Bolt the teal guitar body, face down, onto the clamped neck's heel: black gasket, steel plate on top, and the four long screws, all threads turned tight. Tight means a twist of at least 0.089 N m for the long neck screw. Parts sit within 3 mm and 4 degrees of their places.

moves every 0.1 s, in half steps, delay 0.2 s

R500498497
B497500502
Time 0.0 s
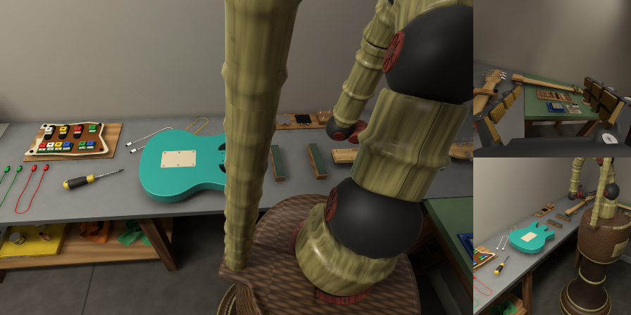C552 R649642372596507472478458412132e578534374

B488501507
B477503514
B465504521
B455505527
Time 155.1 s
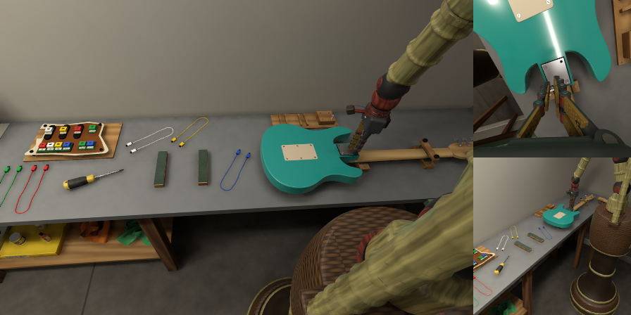C552 R617681409500600500522500598008e606521359

R503502505500608500500
R504500503500610500500
R504500503500604498510
R502500500502570498509
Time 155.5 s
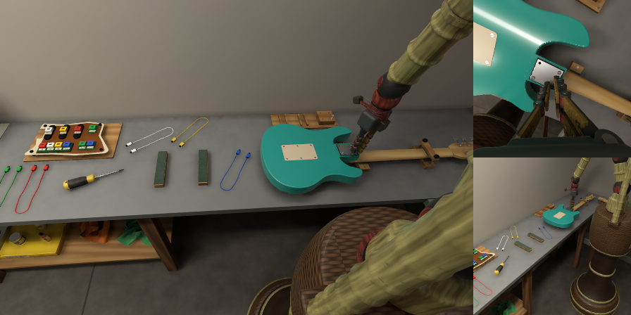C552 R618681410499600500584501554008e607521360

hold
Re504504513
R498500502500500500500
hold
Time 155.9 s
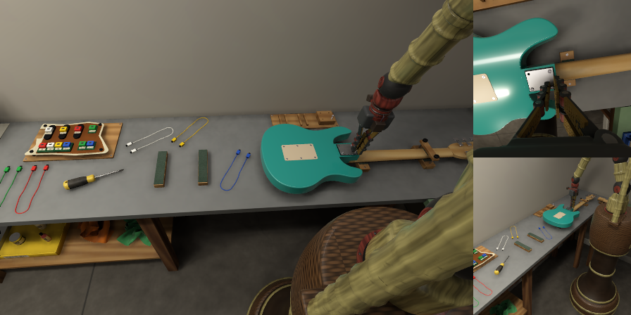C552 R619681410500600500600500496009e607521359

R501496496500496500500
R500492492502456500500
R496490489502408500500
R496492491500384500500
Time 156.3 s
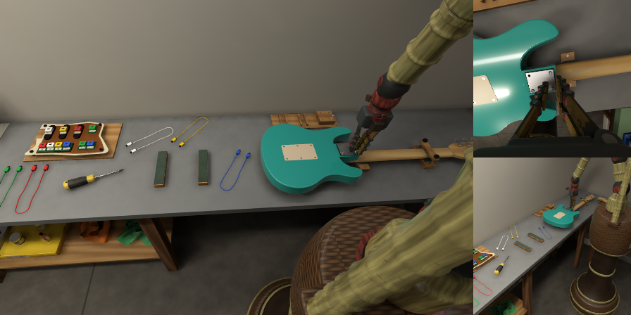C552 R619681411500600500600500496017e607521360

R495496493500378500500
R497498495500378500500
R499496496500378500500
R499496494500378500500
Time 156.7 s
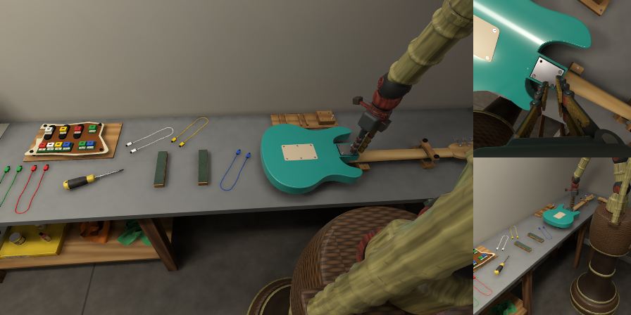C552 R618680409500600500574500567017e607520359

R500496492500378502500
R501498494500376502500
R503498496502376500500
R503498494502378500500
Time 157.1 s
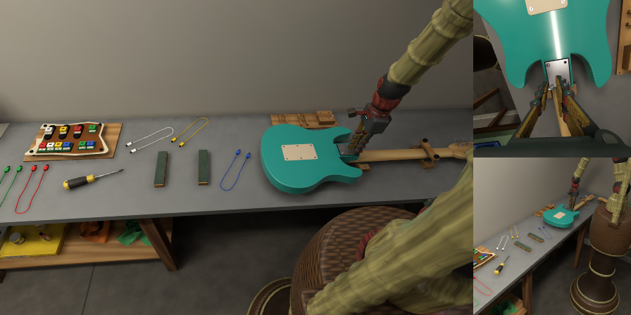C552 R618680408500600500494500600017e607520359

R503496494500378500500
R503496496500378500500
R502498498500378500500
R502498498500378500500
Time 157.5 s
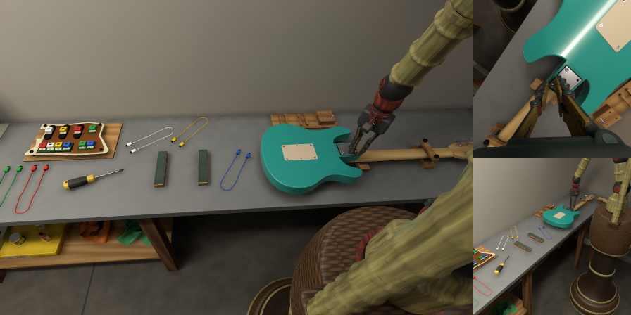C552 R618680408500600500425499566017e607519358

R502496500502378500500
R502496500502378500500
R502496498500376500500
R502498500500376500500
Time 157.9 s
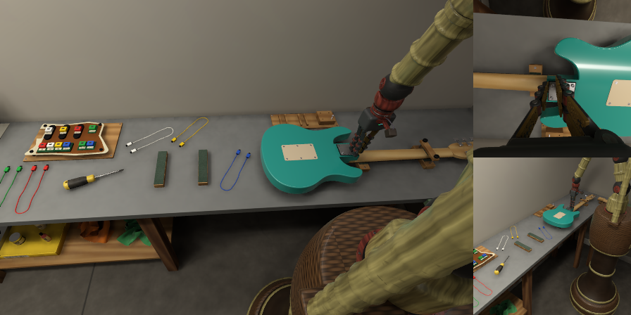C552 R619680408500600500404500472017e607520358

R502498502500378500500
R500498502500378500500
R500496502502378500500
R500496502502378500500
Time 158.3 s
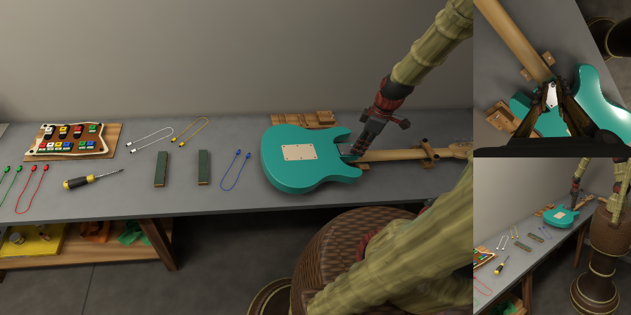C552 R620680408500600500463500407017e608520359

R500498502502378500500
R499498504500378500500
R497498504500384500483
R497498504500422500500
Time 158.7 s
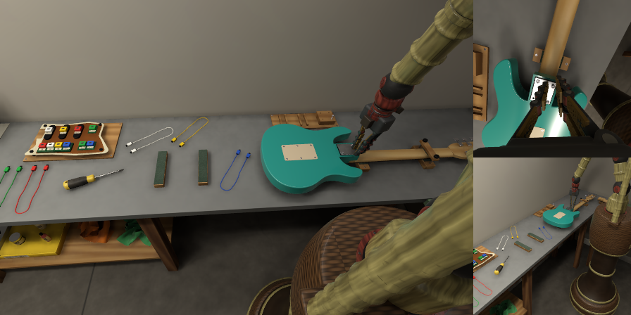C552 R620680409500600500539500408017e608520359

R498498500502468500500
hold
hold
hold
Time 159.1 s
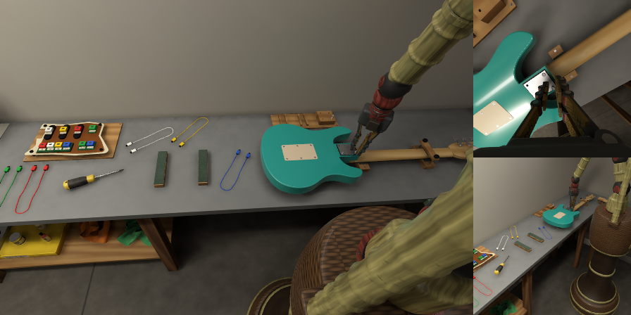C552 R619681410500600500589500454013e607521359

hold
hold
hold
hold
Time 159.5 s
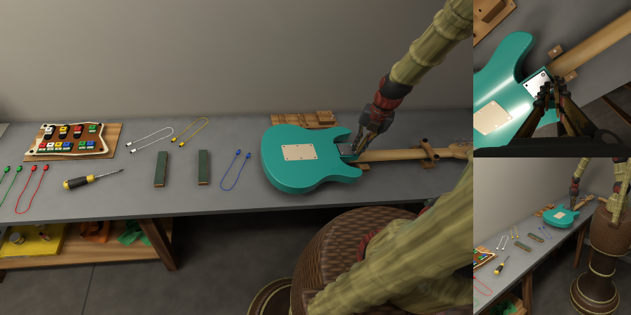C552 R620681410500600501589500454008e608521359

R499494496500552500500
R501494494500602500500
R502494492500622500500
R500494492500624500500
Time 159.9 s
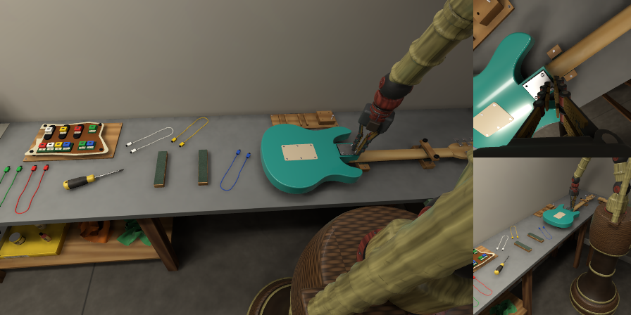C552 R620681410500600501582500443007e608521359

R499494494500624500500
R497494493500624502500
R495494493500624502500
R495494495500626500500
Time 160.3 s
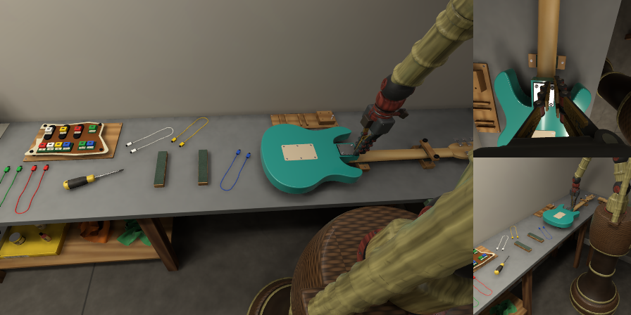C552 R621681408500600501507501400007e608520358

R493494497500626500500
R493494497500624500500
R492494498500624500500
R492494500500624500500
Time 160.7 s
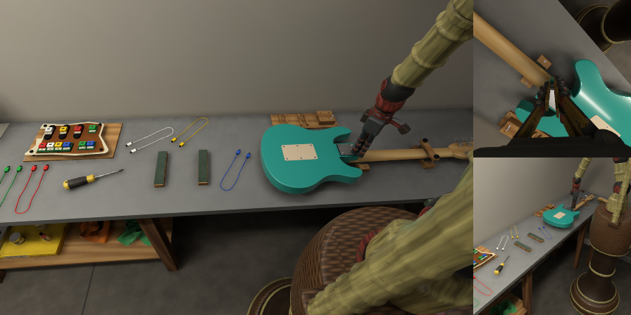C552 R620681407500600500426500433007e608520358

R491494502502624500500
R493494503502624500500
R495494505502624500500
R495494505502626500500
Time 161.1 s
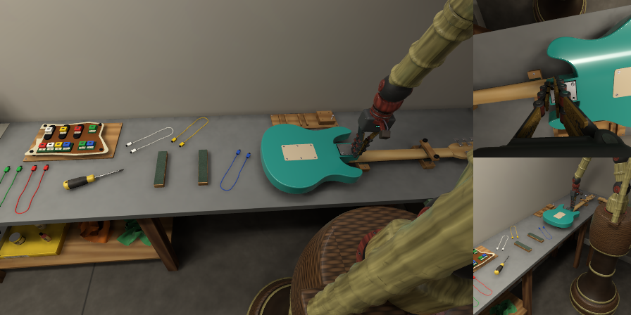C552 R619681406500600499400500504007e607520358

R497494507502626498500
R498494508502624498500
R501494506502622500500
R501494506502624500500
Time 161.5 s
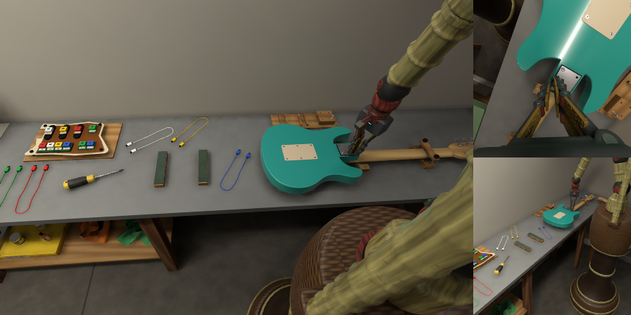C552 R617681407500600500451500587007e606520359

R503494507500624498500
R505494505500624498500
R506494503500622498500
R506494503500622500500
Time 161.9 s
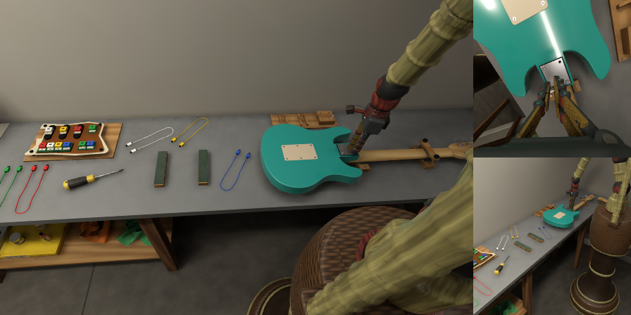C552 R617681409499600500538500592007e606521359

R506494501500622500500
R506494499500614498510
R502494498498572498500
R500494498498528500500
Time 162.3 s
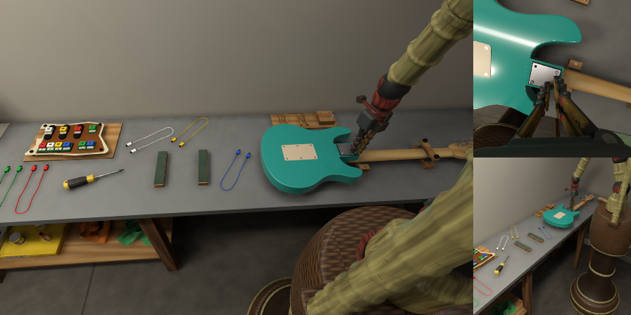C552 R618681410499600500596501528007e607521359

R498494498500504500500
hold
hold
R498498498500492500500
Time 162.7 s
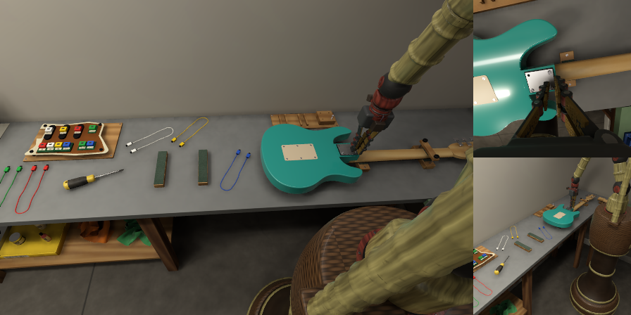C552 R619681410499600500600501495012e607521359

R499494496500450500500
R498492491500404500500
R496492491500382500500
R495494493500378500500
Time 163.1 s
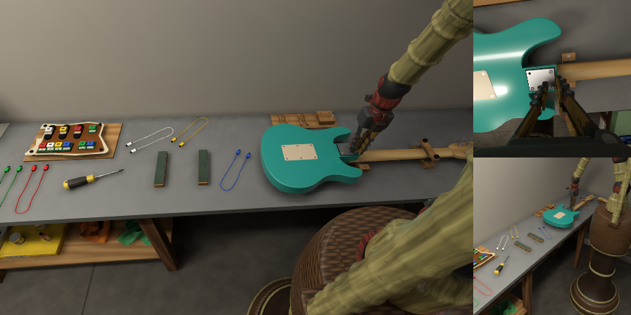C552 R619681410500600500599500510018e607521359

R497496493502378500500
R499498494502378500500
R499498494500378500500
R501496494500378500500
